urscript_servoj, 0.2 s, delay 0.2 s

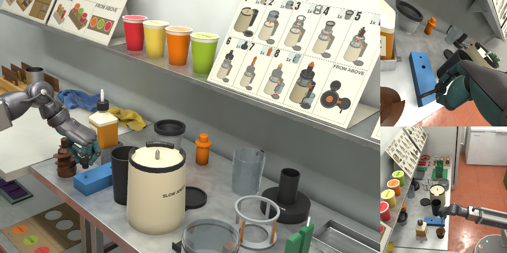R joints 13 101 55 -26 -75 47, 633 -201 94, 1 0 -100, 52 -85 0, 23, tips 15 28 121, 24 67 123, 7 67 122, -8 28 67, -16 30 58. Torso joints 457. Base. Camera -112 -1040 711, 77 49 -41, 56 -83 6
servoj([0.2201, 1.7706, 0.055, -0.4601, -1.3114, 0.8162])
rq_move(191)
set_thumb([0.015, 0.028, 0.121])
set_index([0.024, 0.067, 0.123])
set_middle([0.007, 0.067, 0.122])
set_ring([-0.008, 0.028, 0.067])
set_little([-0.016, 0.030, 0.058])
set_torso([0.457])
set_base([0.000, 0.000, 0.0000])

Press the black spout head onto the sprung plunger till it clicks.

servoj([0.2204, 1.9320, 0.081, -0.4472, -1.4574, 0.7432])
rq_move(232)
set_thumb([0.018, 0.050, 0.114])
set_index([0.022, 0.055, 0.120])
set_middle([0.006, 0.055, 0.118])
set_ring([-0.008, 0.028, 0.064])
